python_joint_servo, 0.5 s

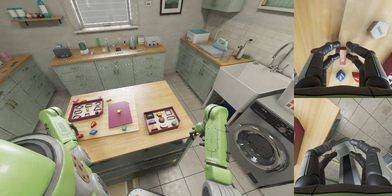R joints 1 -24 86 47 125 140 -119, 478 -226 87, 0 0 -100, -44 -90 0, 34, tips 18 -25 147, 18 25 147, -18 24 146, -18 -25 146. L joints 60 -3 61 42 136 126 -66, 310 574 31, -1 0 -100, 79 62 0, 13, tips 18 15 146, 18 -15 147, -18 -16 147, -18 16 147. Torso joints 771. Base. Head 15 45. Camera 111 -12 743, 68 20 -70, 26 -97 -2
right.servo_j([0.011, -0.422, 1.501, 0.820, 2.179, 2.444, -2.071])
right.gripper.move(0.034)
right.move_thumb(0.018, -0.025, 0.147)
right.move_index(0.018, 0.025, 0.147)
right.move_middle(-0.018, 0.024, 0.146)
right.move_ring(-0.018, -0.025, 0.146)
left.servo_j([1.049, -0.049, 1.061, 0.732, 2.373, 2.194, -1.159])
left.gripper.move(0.013)
left.move_thumb(0.018, 0.015, 0.146)
left.move_index(0.018, -0.015, 0.147)
left.move_middle(-0.018, -0.016, 0.147)
left.move_ring(-0.018, 0.016, 0.147)
torso.move(0.771)
base.move(0.000, 0.000, 0.000)
head.move(0.261, 0.786)

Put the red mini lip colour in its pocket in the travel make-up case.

right.gripper.move(0.035)
right.move_index(0.018, 0.026, 0.147)
right.move_middle(-0.018, 0.025, 0.146)
right.move_ring(-0.018, -0.024, 0.146)
left.servo_j([1.047, -0.061, 1.158, 0.712, 2.302, 2.305, -1.227])
left.gripper.move(0.012)
left.move_thumb(0.018, 0.014, 0.147)
left.move_index(0.018, -0.014, 0.147)
left.move_middle(-0.018, -0.014, 0.147)
left.move_ring(-0.018, 0.014, 0.147)
